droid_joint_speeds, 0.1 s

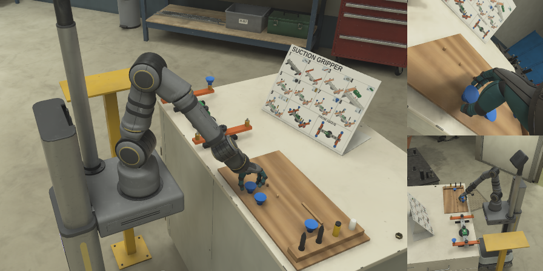R joints 41 5 5 138 77 19 -103, 386 -154 939, 0 0 -100, 100 -6 0, 46, tips 13 10 104, 20 68 105, 5 69 105. Torso joints 576. Base. Camera -215 -1050 1885, 35 74 -57, 90 -43 1

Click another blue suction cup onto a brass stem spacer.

[0.00, 0.00, 0.00, 0.00, 0.00, 0.00, 0.00, 0.44, 0.000, 0.000, 0.000, 0.000, 0.000, 0.000, 0.000, 0.000, 0.000, 0.000, 0.000, 0.000, 0.00]
